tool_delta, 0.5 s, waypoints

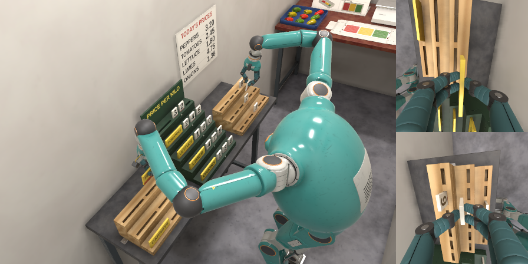R 196 1022 1453, -13 99 9, 83 15 -53, 3, tips 0 -10 145, 12 10 147, -12 11 146. L -262 977 838, -13 99 9, -83 -16 53, 3, tips 0 10 145, 12 -10 146, -12 -10 147. Base. Camera 1191, -5 68 73, 100 7 0

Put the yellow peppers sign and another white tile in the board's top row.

R367427445501500500497t500510495i500490496m500492497 L360574457498495500497t500488494i500508497m500510495
